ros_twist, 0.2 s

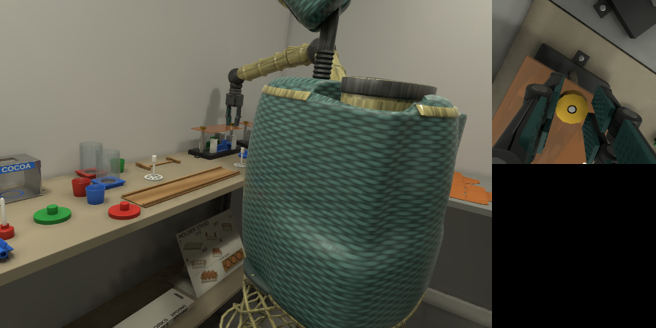R 882 -408 150, -1 0 -100, -84 -53 1, 31. Base. Camera -460 670 404, 72 -64 -26, -64 -76 10

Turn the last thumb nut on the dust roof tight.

twist: {linear: {x: -0.005, y: 0.000, z: -0.002}, angular: {x: 0.00, y: -0.01, z: 0.46}}
gripper: {position: 0.000}
cmd_vel: {linear: {x: 0.000, y: 0.000}, angular: {z: 0.00}}
